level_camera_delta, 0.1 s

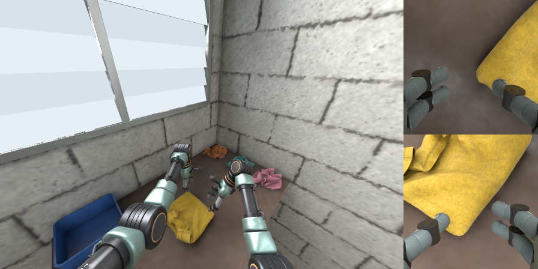R 44 591 414, -52 85 -7, 9 13 99, 45, tips 0 -32 146, 12 31 147, -12 31 146. L -74 593 526, 6 100 5, -13 6 -99, 46, tips 0 32 145, 12 -31 146, -12 -31 147. Base. Head 0 28. Camera 669, 0 47 88, 100 0 0

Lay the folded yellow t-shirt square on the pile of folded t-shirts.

R502503498490515500501t500500500i500500500m500500500 L503502496498518503499t500500500i500500500m500500500 B500500500 E500501
